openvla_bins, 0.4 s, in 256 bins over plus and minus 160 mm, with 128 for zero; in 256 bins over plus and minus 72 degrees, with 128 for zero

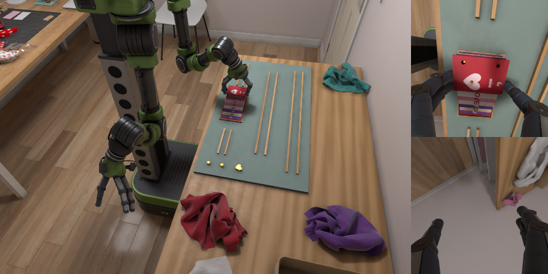R -288 211 936, 1 100 -2, 82 -2 -57, 126, tips 0 -75 146, 12 74 147, -12 74 147. L 146 -213 1415, 3 65 76, 97 16 -17, 85, tips 0 50 145, 12 -52 147, -12 -52 146. Base. Camera 985, -4 -67 -74

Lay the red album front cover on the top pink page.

128 128 128 128 128 128 255 128 128 128 128 128 128 128 128 128 128 131 131 128 128 128 143 128 128 128 128 128 128 128 128 128 128 128 128
